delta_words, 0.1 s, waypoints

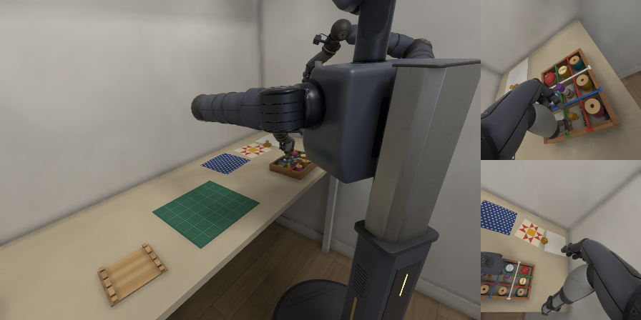R 314 140 1061, 0 100 0, -50 0 87, 96, tips 15 -12 123, 21 106 124, 4 106 125, -13 107 122, -28 104 102. L 200 466 993, 0 100 -1, -52 -1 -86, 9, tips 15 -30 124, 15 -65 125, 7 -45 64, -10 -42 56, -22 -41 51. Base. Camera 542, -3 42 91, 100 6 0

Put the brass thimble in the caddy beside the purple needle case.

R right 0 tipaway 0t500500500 L left 2 up 25 near 1 tipaway 0 open 1t500500500i500501500m500500503r500502504l501501503 B500500500
